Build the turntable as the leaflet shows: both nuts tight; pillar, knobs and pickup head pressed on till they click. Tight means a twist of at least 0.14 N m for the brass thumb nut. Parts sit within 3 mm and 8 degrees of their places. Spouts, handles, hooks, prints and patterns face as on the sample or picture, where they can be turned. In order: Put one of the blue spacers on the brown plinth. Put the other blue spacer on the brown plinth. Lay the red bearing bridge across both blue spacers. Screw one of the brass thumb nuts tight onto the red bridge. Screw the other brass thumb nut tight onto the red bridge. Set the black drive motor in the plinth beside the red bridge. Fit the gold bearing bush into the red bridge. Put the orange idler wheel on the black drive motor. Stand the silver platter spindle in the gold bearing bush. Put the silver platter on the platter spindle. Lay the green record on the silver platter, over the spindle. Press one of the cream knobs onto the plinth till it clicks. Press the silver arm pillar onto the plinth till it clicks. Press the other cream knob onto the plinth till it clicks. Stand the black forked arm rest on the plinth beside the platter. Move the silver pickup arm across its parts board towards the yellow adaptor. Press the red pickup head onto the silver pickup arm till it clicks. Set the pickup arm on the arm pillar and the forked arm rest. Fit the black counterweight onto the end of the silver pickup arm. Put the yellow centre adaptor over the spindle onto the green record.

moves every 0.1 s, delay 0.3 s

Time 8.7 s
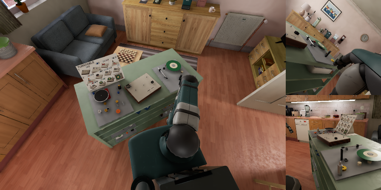C559 R554731341513588546533453582096t515488623i521606624m504606625e562634351 E487558

hold
B504500506
B515500520
B528501538
B540502553
B546502560
R499500501 B546502560
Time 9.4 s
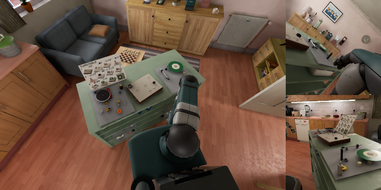C559 R554730342513588546534453581096t515488623i521606624m504606625e562635353 E487558

B541502555
B532501543
B519501524
hold
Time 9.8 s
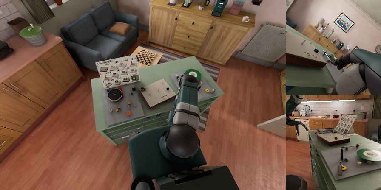C559 R554731341513588546533453582096t515488623i521606624m504606625e562634351 E487558

R501499497
hold
hold
hold
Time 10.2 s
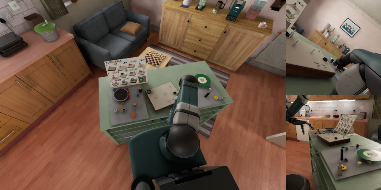C559 R554731341513588546533453582096t515488623i521606624m504606625e562634352 E487558

Rm500499500
Ri498500500m500488501
Ri496500500m500457488
Ri495500500m501442464
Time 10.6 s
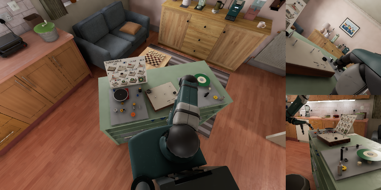C559 R554731341513588546533453582096t515488623i521606624m504606625e562634351 E487558

Rm502455454
Ri498500500m502479465
hold
Rm500498493
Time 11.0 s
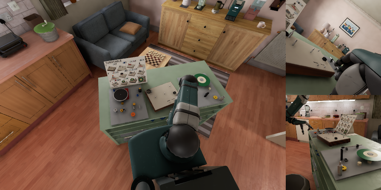C559 R554731341513588546533453582074t515488623i517605624m505549594e562634351 E487558

Rm500500495
R498497503499499500500t500510501i499489501
R492492508498495500500t500512501
R483490517496491500500t500514501i500486501
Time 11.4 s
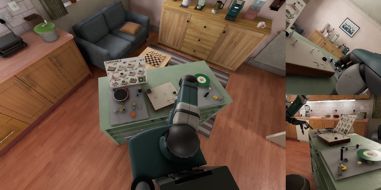C559 R554731341513588546533453582072t515488623i516605624m506543576e562634351 E487558

R473490526494487501500t500512500i500487500
R466491533493485501500t500513500i500487500
R463493536493484501500t500513500i500488500
R461494537492485500500t500512500i500488500
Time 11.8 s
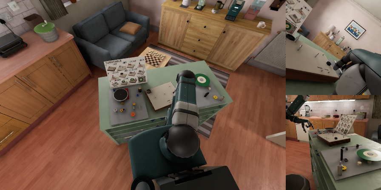C559 R547727348507591542523458588049t515503624i515589625m506544574e553623356 E487558

R460494538492486500500t500510500i500489500
R460494538492487500500t500509500i500495500
R460495537492488499500t500500499i500497500
R459495537492489499500t501512498i502485497m500500498
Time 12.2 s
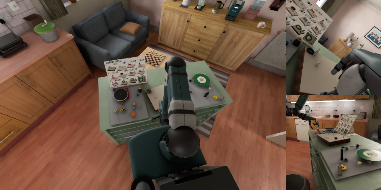C559 R531725364498595532503468595026t515517624i515574625m506544574e535604357 E487558

R459495537491490499500t500501500i500497500m500499500
R459496537491491498500t501514498i501487497m500500498
R459497537492491498500t500498501i499507501m500500501
R460498537493492498500t499497501
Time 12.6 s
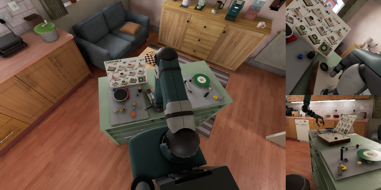C559 R514723380496598519486480597013t516526623i516563624m506543573e522589353 E487558

R461498536493493498500t499494501
R464499532493494498500
R470501527494495498500
R477503520496496498500
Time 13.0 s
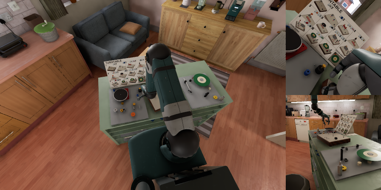C559 R497722395498600508474492596017t515524624i516569625m506543574e513585350 E487558

R485505513497498499500
R492506507
hold
R499501500
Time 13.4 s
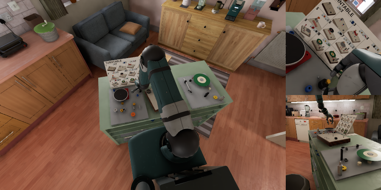C559 R487723404500600500468500595018t515524624i515570625m506543574e509588349 E487558

hold
hold
R500502500
R500507500e500507500
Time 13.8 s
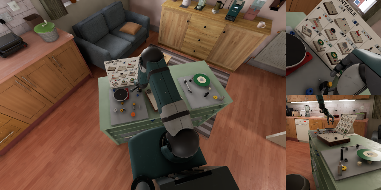C559 R486724405500600500468500595018t515524624i515570625m506543574e508589350 E487558

R500515500e500515500
R500522499e500521500
R500526500e500525501
R500525500e500524501
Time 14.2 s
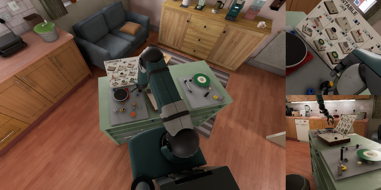C559 R486725405500600500468500595018t515524624i515570625m506543574e508590350 E487558

R501520500e500520500
R500518500e500518500
R500517500e500517500
R500516500e500517500
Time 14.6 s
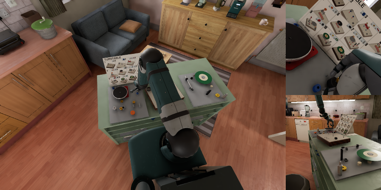C559 R486726405500600500468500595018t515524624i515570625m506543574e508591350 E487558

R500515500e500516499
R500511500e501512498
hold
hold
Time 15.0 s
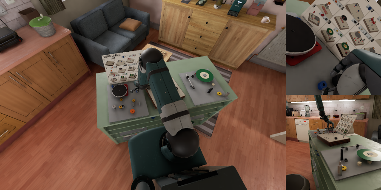C559 R486726405500600500468500595018t515524624i515570625m506543574e508590350 E487558

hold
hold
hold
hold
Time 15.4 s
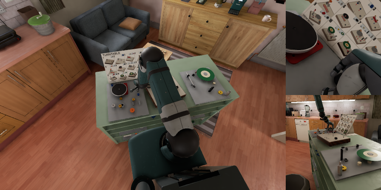C559 R486724405500600500468500595018t515524624i515570625m506543574e508589350 E487558

R502494495
R504488489
R506490479500499500500
R508496471
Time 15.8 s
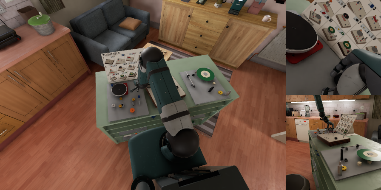C559 R486723404500600500468500595018t515524624i515570625m506543574e509588349 E487558

R508502472
R506507478
R504509486
R502510493
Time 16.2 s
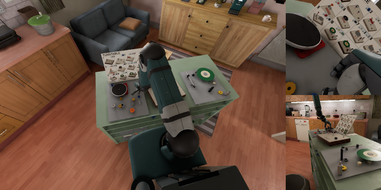C559 R489721394500600500467500595018t515524624i515570625m506543574e509583348 E487558

hold
R500502500
hold
hold
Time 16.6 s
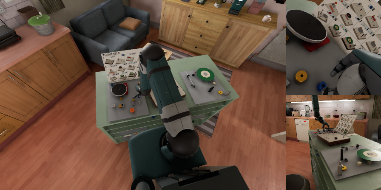C559 R490724390500600500467500595018t515524624i515570625m506543574e508585348 E487558

R500508500
R501516499
R501517499
R501513500
R501507499
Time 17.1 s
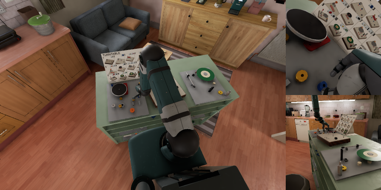C559 R490727390500600500467500595018t515524624i515570625m506543574e508588349 E487558

R500502500
hold
hold
Rt500505500i500496500
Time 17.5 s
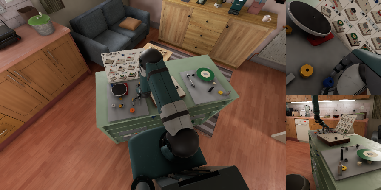C559 R490731390500600500467500595018t515524624i515570625m506543574e508592350 E487558

hold
Rt500505500i500496500
Rt500504500i500496500
Rt500504500i500496500
Ri500496500
